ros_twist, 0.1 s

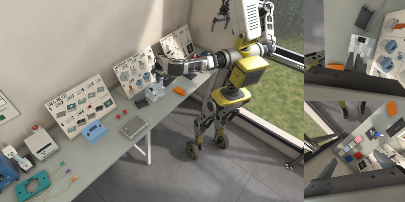R 398 -68 436, 0 0 -100, 0 100 0, 110. L 249 504 186, -3 10 -99, 93 38 1, 7. Base. Camera -739 905 1163, 62 -22 -75, -34 -94 0

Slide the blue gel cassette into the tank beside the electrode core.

right_twist: {linear: {x: 0.000, y: 0.000, z: 0.000}, angular: {x: 0.00, y: 0.00, z: 0.00}}
right_gripper: {position: 0.110}
left_twist: {linear: {x: -0.003, y: 0.011, z: -0.042}, angular: {x: -0.11, y: -0.05, z: 0.00}}
left_gripper: {position: 0.000}
cmd_vel: {linear: {x: 0.000, y: 0.000}, angular: {z: 0.00}}
